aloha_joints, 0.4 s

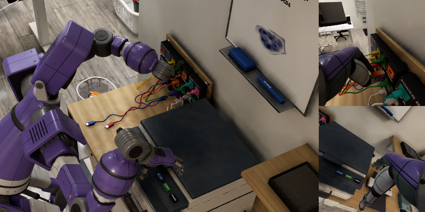R joints 64 87 29 99 -89 115 -172, 341 -482 459, 0 0 -100, 100 0 0, 96, tips 15 -12 123, 21 106 124, 4 106 125, -13 107 122. L joints 130 13 -100 73 59 -107 159, 664 120 254, 51 4 -86, 8 -100 0, 3, tips 17 -34 124, 16 -58 126, 7 -45 63, -10 -43 55. Torso joints 364. Base. Camera -61 -1308 1675, 30 64 -71, 92 -38 4
[2.274, 0.235, -1.742, 1.274, 1.029, -1.866, 2.770, 0.03, 0.017, -0.034, 0.124, 0.016, -0.058, 0.126, 0.007, -0.045, 0.063, -0.010, -0.043, 0.055, 1.124, 1.519, 0.498, 1.726, -1.555, 2.008, -2.998, 1.00, 0.015, -0.012, 0.123, 0.021, 0.106, 0.124, 0.004, 0.106, 0.125, -0.013, 0.107, 0.122, 0.364, 0.000, 0.000, 0.000]

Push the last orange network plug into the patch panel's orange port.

[2.260, 0.211, -1.745, 1.213, 1.011, -1.846, 2.763, 0.00, 0.017, -0.053, 0.117, 0.019, -0.037, 0.117, 0.007, -0.045, 0.062, -0.010, -0.043, 0.056, 1.124, 1.518, 0.498, 1.725, -1.555, 2.008, -2.998, 1.00, 0.015, -0.012, 0.123, 0.021, 0.106, 0.124, 0.004, 0.106, 0.125, -0.013, 0.107, 0.122, 0.364, 0.000, 0.000, 0.000]
